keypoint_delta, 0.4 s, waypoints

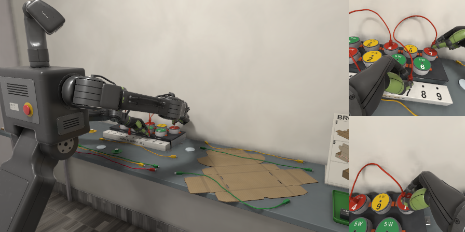R 4 426 1448, -48 72 50, 71 -1 70, 1, tips 15 35 124, 16 58 126, 7 45 63, -10 43 56, -22 42 51. L -151 468 1371, 67 74 -8, -13 1 -99, 1, tips 16 -36 124, 16 -58 126, 7 -45 63, -10 -43 56, -22 -42 51. Base. Camera 1339, 0 26 97, 100 0 0

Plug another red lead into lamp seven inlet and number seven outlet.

R501512497503498506497498500t501508498i501492498m500500500r500500500l500500500 L498514494504498513503496504t500493498i501508498m500500501r500500501l500500501 B500500500
